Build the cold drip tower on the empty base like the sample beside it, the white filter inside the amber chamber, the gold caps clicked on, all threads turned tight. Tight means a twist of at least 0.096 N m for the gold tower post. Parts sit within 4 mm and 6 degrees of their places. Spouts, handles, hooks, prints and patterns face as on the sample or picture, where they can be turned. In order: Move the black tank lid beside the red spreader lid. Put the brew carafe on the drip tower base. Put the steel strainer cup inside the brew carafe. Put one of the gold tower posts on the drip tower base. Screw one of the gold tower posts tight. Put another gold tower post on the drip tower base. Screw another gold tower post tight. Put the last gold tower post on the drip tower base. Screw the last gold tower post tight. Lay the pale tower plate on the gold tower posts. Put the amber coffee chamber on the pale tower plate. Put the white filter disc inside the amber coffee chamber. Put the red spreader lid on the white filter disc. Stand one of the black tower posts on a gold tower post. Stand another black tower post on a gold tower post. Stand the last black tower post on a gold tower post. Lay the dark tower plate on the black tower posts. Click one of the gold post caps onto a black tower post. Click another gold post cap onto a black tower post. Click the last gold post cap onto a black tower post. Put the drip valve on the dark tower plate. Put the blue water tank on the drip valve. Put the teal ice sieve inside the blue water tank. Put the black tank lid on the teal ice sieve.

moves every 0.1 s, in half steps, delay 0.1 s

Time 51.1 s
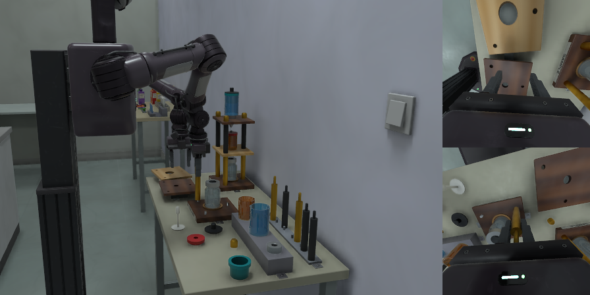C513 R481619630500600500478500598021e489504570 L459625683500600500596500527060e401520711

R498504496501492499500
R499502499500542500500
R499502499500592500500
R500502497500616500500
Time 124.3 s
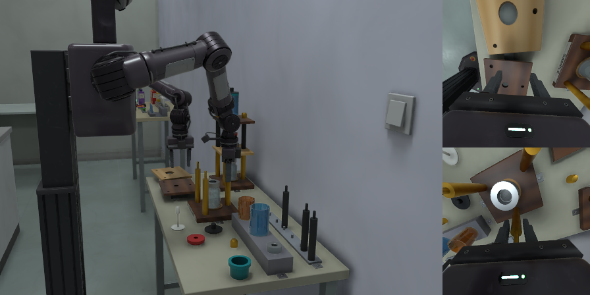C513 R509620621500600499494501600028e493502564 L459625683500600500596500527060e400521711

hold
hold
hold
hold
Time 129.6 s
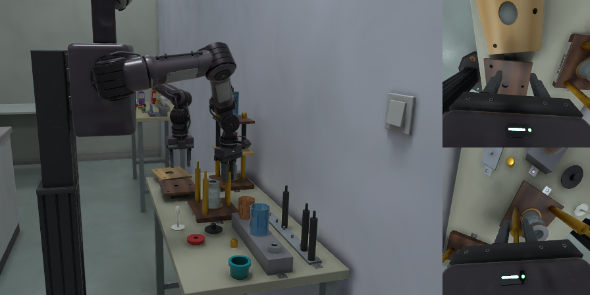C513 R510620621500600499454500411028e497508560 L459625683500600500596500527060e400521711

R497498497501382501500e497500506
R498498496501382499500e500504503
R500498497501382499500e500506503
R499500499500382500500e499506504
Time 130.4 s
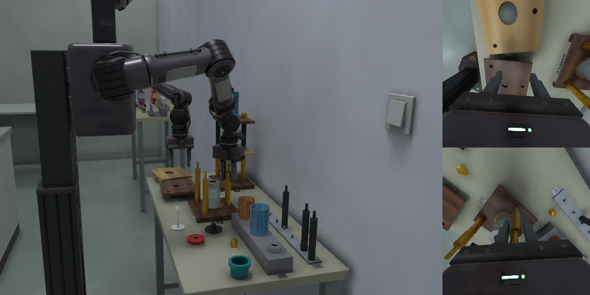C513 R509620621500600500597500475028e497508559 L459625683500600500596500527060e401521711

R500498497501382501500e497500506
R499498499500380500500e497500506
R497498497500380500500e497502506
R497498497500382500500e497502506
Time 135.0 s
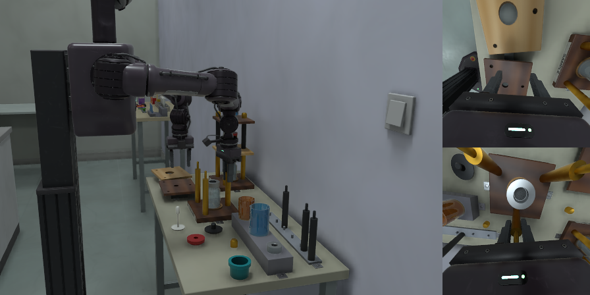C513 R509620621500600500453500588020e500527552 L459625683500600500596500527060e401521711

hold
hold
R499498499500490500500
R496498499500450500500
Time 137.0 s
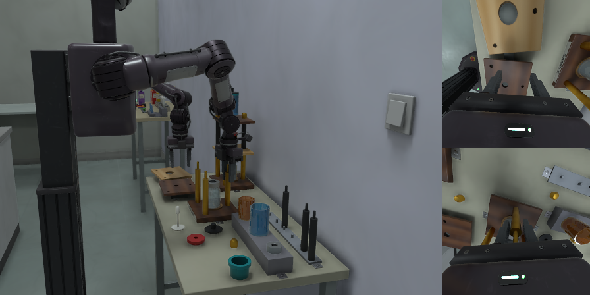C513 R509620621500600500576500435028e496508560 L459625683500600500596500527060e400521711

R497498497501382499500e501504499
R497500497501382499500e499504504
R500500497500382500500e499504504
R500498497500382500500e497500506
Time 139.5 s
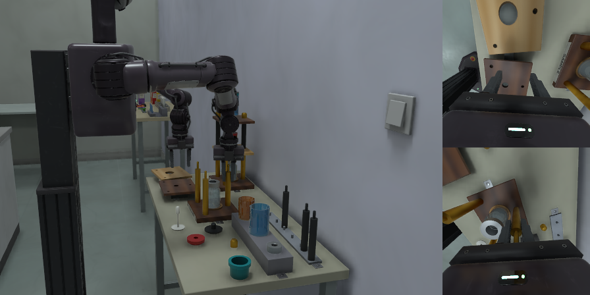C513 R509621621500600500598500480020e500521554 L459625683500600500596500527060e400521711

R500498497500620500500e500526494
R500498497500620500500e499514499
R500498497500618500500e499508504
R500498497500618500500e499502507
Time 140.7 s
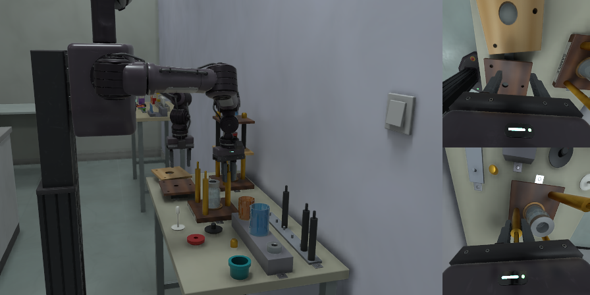C513 R509621620500600499403500476021e500524553 L459625683500600500596500526060e401521711

R499498501501620499500e499502504
R501498501501620499500e499502504
R501498499501622499500
R501498499501612499500e500522500
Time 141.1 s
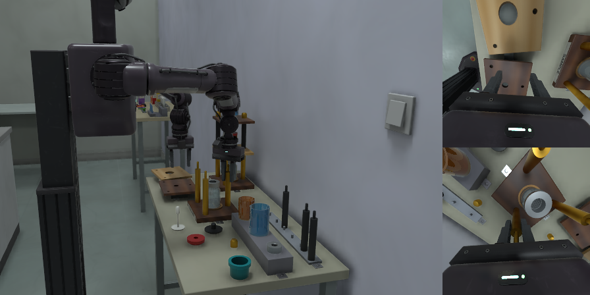C513 R509621621499600499420500560021e500525553 L459625683500600500596500527060e401521711

R500498497501572499500
hold
hold
R500498497500502500500
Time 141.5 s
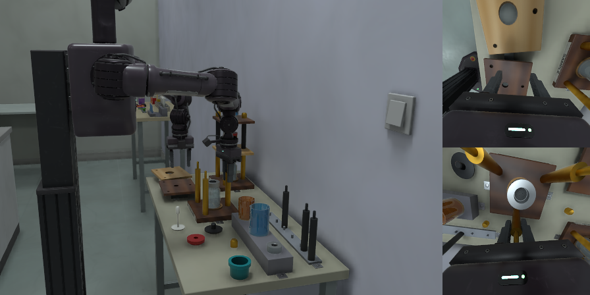C513 R509621621500600500452500588020e500527552 L459625683500600500596500527060e401521711

R500498497500502500511
hold
hold
hold
hold
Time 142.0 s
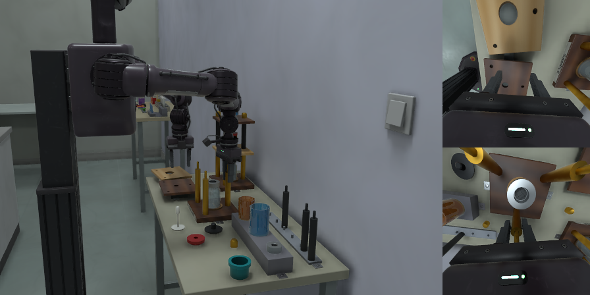C513 R510621621500600500453500588031e500527552 L459625683500600500596500527060e401521711

hold
R496496499 L496498499
R497484500e499486507 L487498507
R499468499e500468506 L475500520500496500500
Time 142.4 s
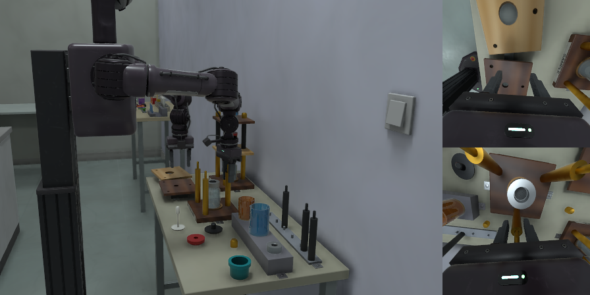C513 R510619621500600500453500588031e501525552 L458625684500600500596500527060e399521711

R497444497500496500500e500446503 L454504539500490500500
R496422493500488500540e500432497 L436506555500486500500
R492410482500472500540e497416489 L425508567501486499500
R489414468500454500540e495412476 L423512570501486499500
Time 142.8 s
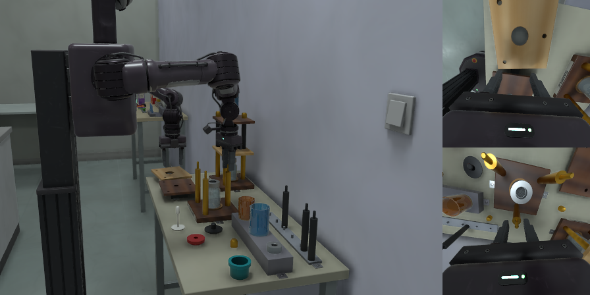C513 R509604620500600500444500583031e501510550 L446627695500600500594500535060e381523709

R486444445500434500540 L435516557500488500500
R485474425500418500540 L457514539500490500500
R492508404499408501528 L477512522
R496528394499404501500 L489508509
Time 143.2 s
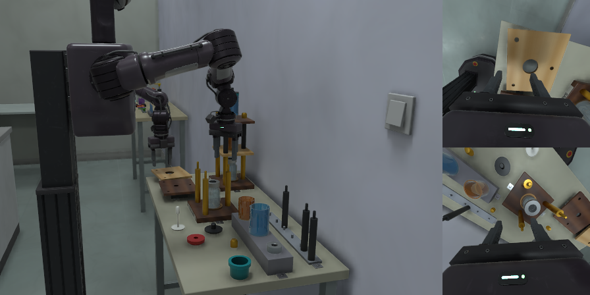C513 R506598602500600500404500528075e502500536 L435631706500600500591500542060e371524705

R501534388500402500500
R508530387500402500500 L497498500
R511528384500402500500
R513526385500402500500e481484418
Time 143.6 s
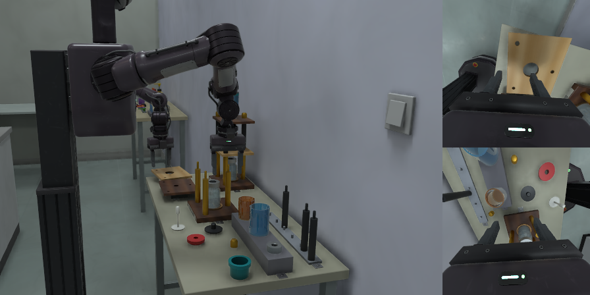C513 R508605580500600500407500464075e501498515 L435631706500600500591500542060e370524705

R513526385500402500500e475484424 Le510494504
R513524388499404501500e475494427
R509522398500416500500e475516421
R505520414500432500500e475536419
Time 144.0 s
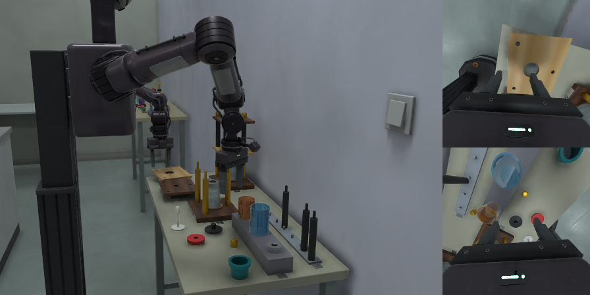C513 R511611554500600500457500410075e495497497 L435631706500600500591500542060e371523705

R503514436500454500500e479540435
R500508459500472500500e485530461
R499504480499486499500e494516483
hold
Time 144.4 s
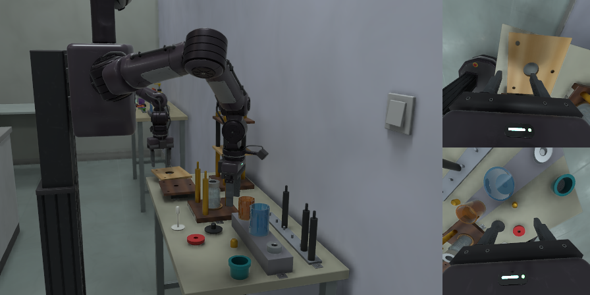C513 R511613546500600500475500403075e491504487 L435631706500600500591500542060e371523705

L499500499
hold
hold
hold
hold
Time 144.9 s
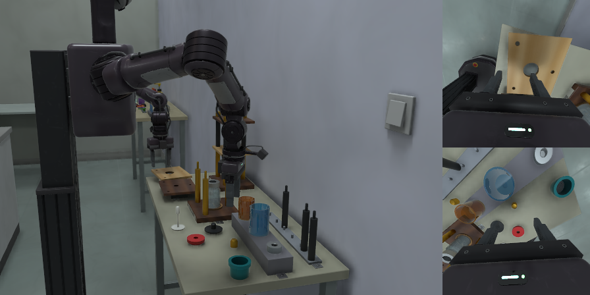C513 R511613546500600500474500403075e491504487 L435631706500600500591500542060e371523705

L498496496
hold
L500498497
hold
hold
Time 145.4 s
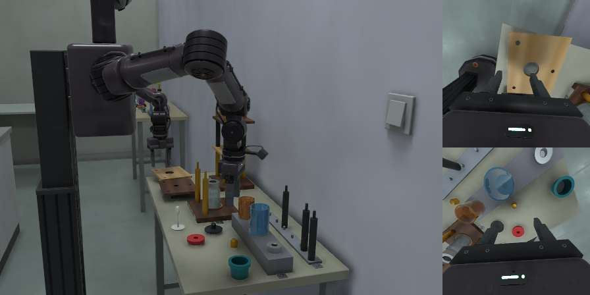C513 R511613547500600500474500403075e491504487 L435631705500600500591500542060e371523705

L499506499
L499516499
L499528499500498500500
L497536500
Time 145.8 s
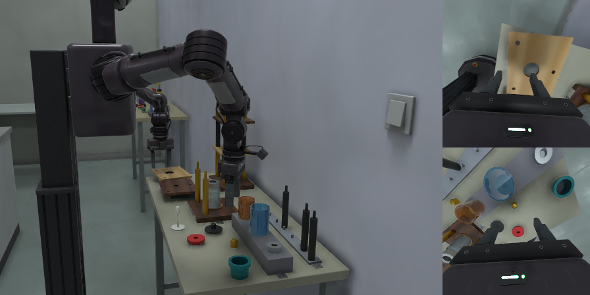C513 R511613547500600500474500403075e491504487 L435634705500600500591500542060e374523706

L497534500
L499530499500500500474
L500520497
L497510497
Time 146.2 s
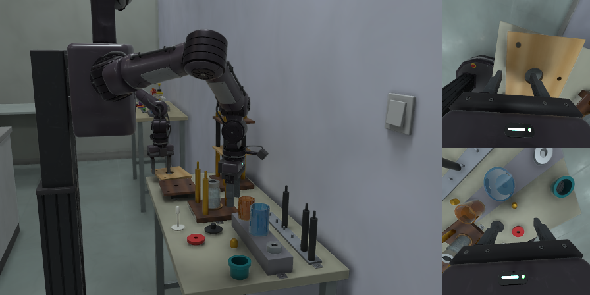C513 R511613547500600500474500403075e491504487 L435642706500600500591500542060e378523708

L499502499
hold
L500498497
hold
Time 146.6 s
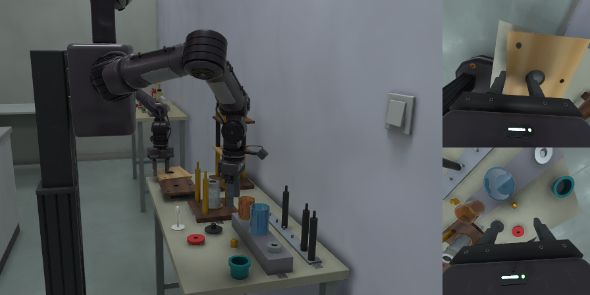C513 R511613547500600500474500403075e491504487 L435642706500600500590500543044e379523708

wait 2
L500494497
L500490497
L504478490
L508468480
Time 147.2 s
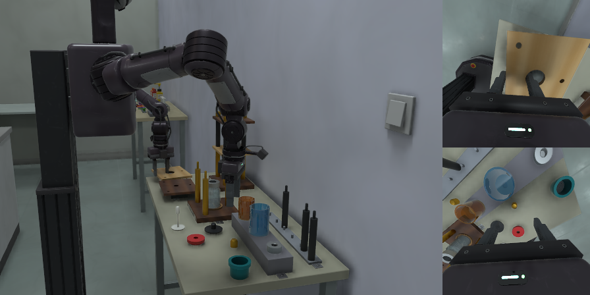C513 R511613547500600500474500403075e491504487 L435641705500600500591500543044e378523708

L516454466501502499500
L526442450500504500500
L534432433500504500500
R500500497 L542428421500504500500
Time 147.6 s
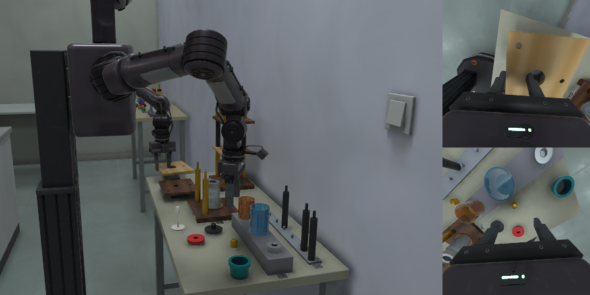C513 R511612547500600500474500403075e491504487 L440630697500600500591500541044e377523708

L544430415500506500500
L546432411500506500500
L544434410500506500500
L547436410500506500500
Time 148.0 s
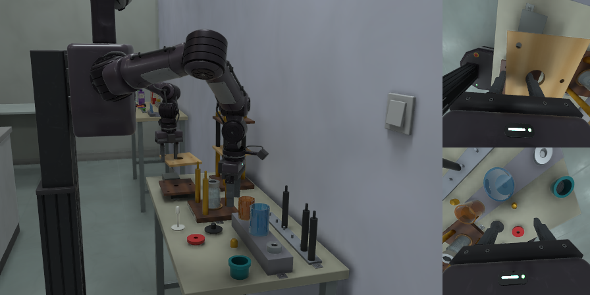C513 R511613546500600500474500403075e491504487 L450615678500600500593500537044e391522711

L547440407
Re501502501 L550444404499504499500e622472494
L550450401499506499500e631448478
L551454400500506500500e635424463
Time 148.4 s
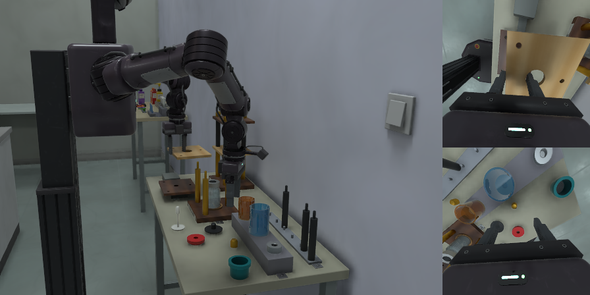C513 R511613546500600500474500403075e491504487 L461603658500600500594500534044e417515709

L553462401500504500500e630418441
L554472400499504499500e617424426
L554486400499506499500e608448418
L553498401e598480420
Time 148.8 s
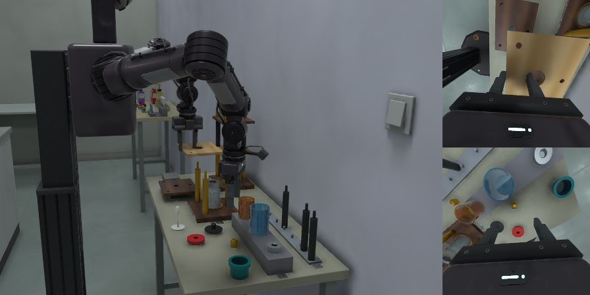C513 R512613546500600500474500403075e491504487 L473596636499600500595500530044e444499694

L549510411499504499500e584500423
L541516425499504499500
L528516447
L515516467499502499500
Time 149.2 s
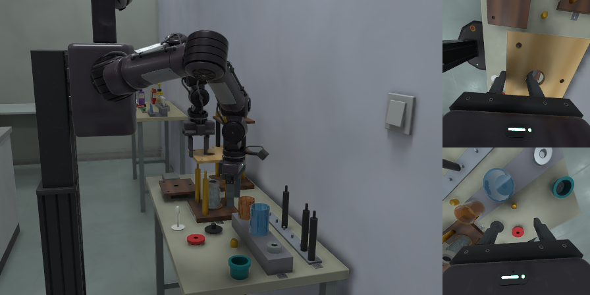C513 R512613546500600500474500403075e491504487 L483599618499600500596501528044e459500680

L507512484
L503506494
hold
L499500501501500499500
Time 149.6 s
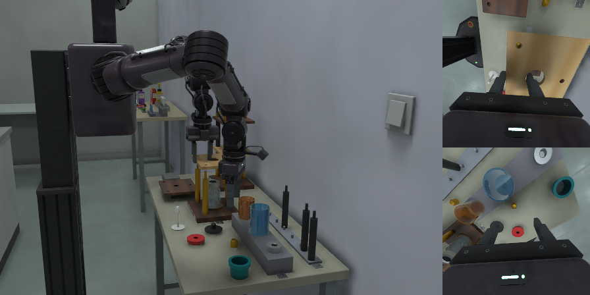C513 R511613546500600500474500403075e491504487 L485601614499600499596501527044e461502677

hold
hold
hold
hold
L496498504
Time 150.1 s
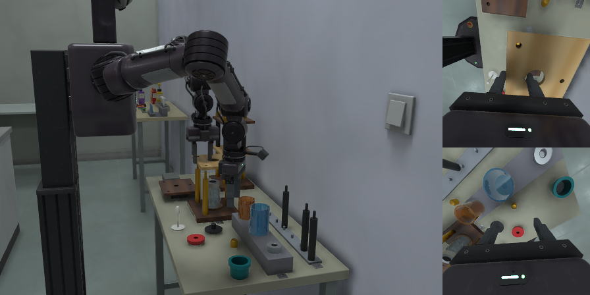C513 R512613546500600500474500403075e491504487 L485601614500600500596500527044e461502677

L494498506
hold
hold
hold
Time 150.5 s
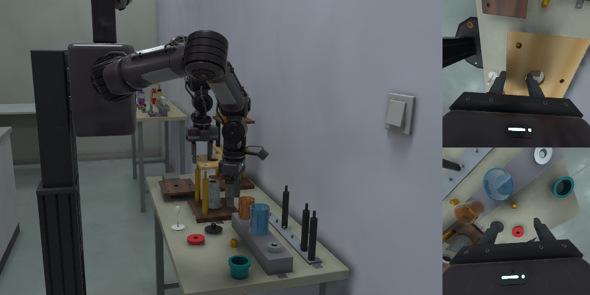C513 R511613546500600500474500403075e491504487 L485601615500600500596500527044e461502678

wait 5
L497500500
L497504500
L497508500
L497512500
L497518500497502500500
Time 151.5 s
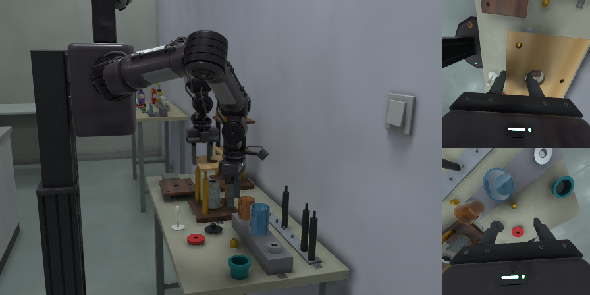C513 R511613546500600500474500403075e491504487 L485604615499600500596501527044e462503677

L499520501
L499522501
L497520500
L497516500
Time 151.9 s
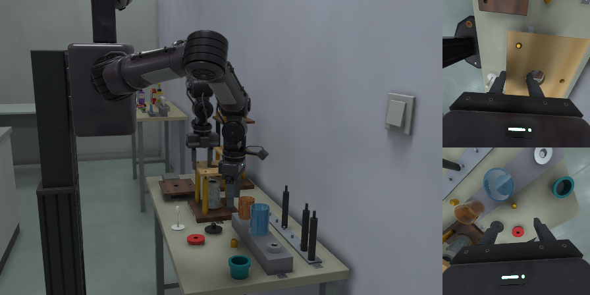C513 R512613546500600500474500403075e491504487 L485609614499600499597501526044e462506677

L499514501
L499508501
L497504500
hold
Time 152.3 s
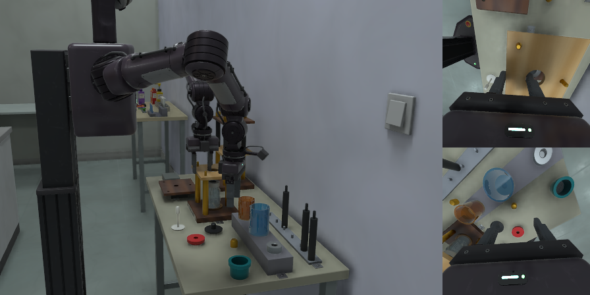C513 R511613546500600500474500403075e491504487 L485611614499600499597501526044e463508677

hold
hold
L499500501500500500510
hold
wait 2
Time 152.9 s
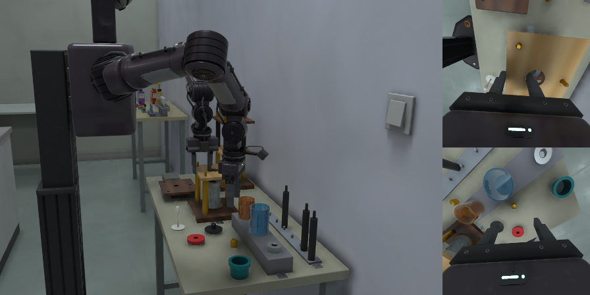C513 R511613546500600500474500403075e491504487 L485611614500600499597500526044e463508677

hold
hold
R497498503 L496496502
R503498514e510510512 L496484502e497486500
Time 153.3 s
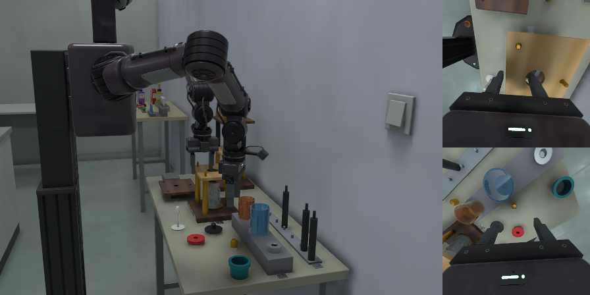C513 R512613546500600500474500403075e491504487 L485611615500600499597501526054e463508677

R509500531e519518524 L496468504500500500468
R520502557 L492450514
R529504580 L485436530
R535506597 L476440554
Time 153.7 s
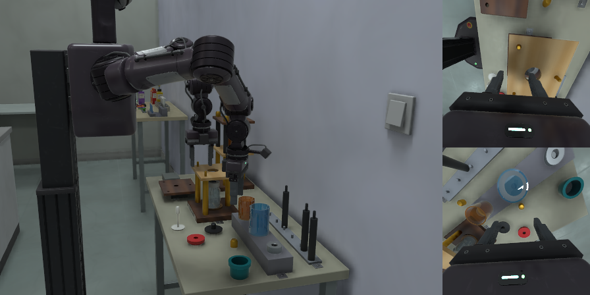C513 R516614557500600500474500403075e497506497 L484601617500600499597500526054e458501681

R536510598 L467458573
R529512583 L460490589e428494564
R520514557 L456520599
R512512531 L456540602
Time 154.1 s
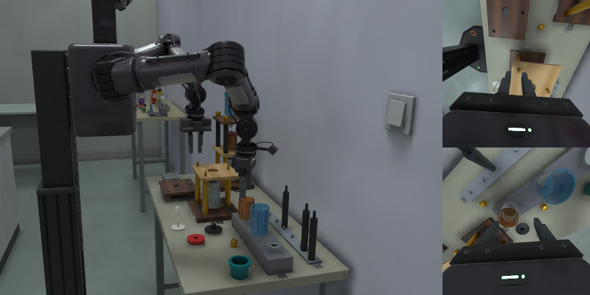C513 R523617576500600499474499403075e503510515 L476598637500600499597501526022e442500696

R505506513 L457552600
R500502503 L462558599503500500500
L463560597
L466562597501500499500e406558535
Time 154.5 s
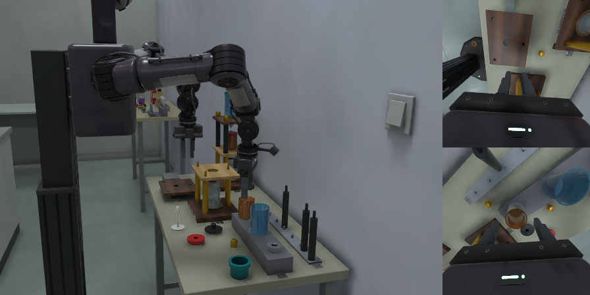C513 R524618578500600500474500403075e503511517 L467611659500600499597501526022e422510708

L467560596e407564525
L467554590e420546515
L471542574
L479528554
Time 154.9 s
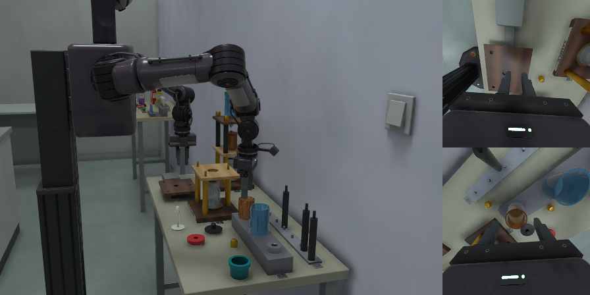C513 R524617578500600500474500403075e503511516 L460624680500600499597500526022e403520711

L487516531
L493506513
hold
hold
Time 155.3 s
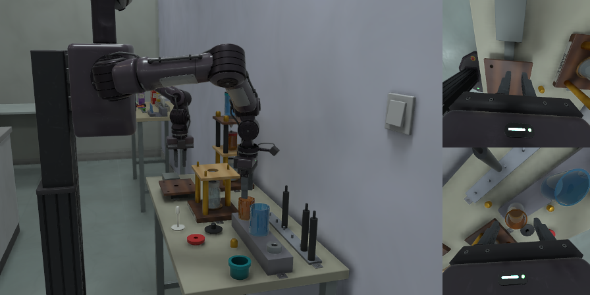C513 R524618577500600500474500403075e503511516 L459625683500600499597500526022e400521711

hold
L499498499501500499500
R499504499
R499512499
R497524497
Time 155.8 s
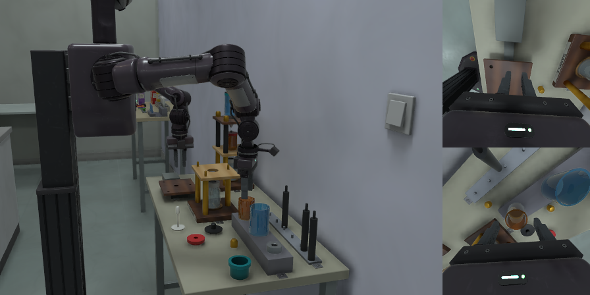C513 R524619578500600500474500403075e504512517 L459625683501600500597499526022e399521711

R497536497 L500498497
R497542497e505520513
R499538499e503518514 Le504500498
R497528500503500500475e502516510
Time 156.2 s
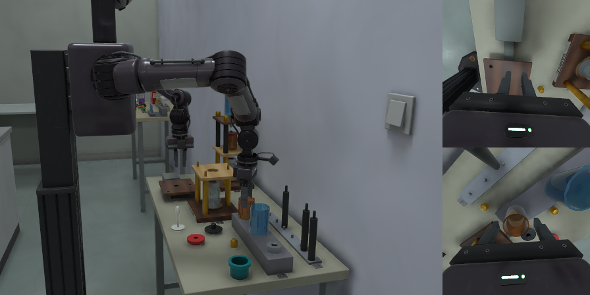C513 R524627578500600500474500403075e504516519 L459625683501600500597499526022e400521711

R497518497
R500506497
hold
R499500499
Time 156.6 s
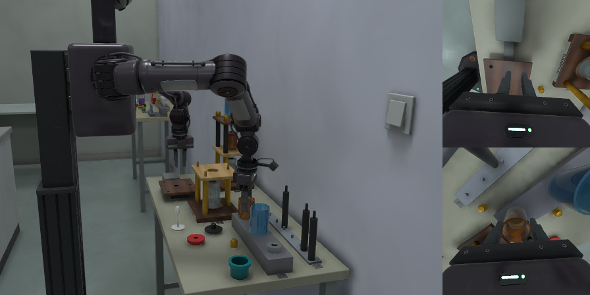C513 R524630578500600501474501403054e504517519 L459625683501600500597499526022e399521711

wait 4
R499496499
R499488499
R499474499
R499458499
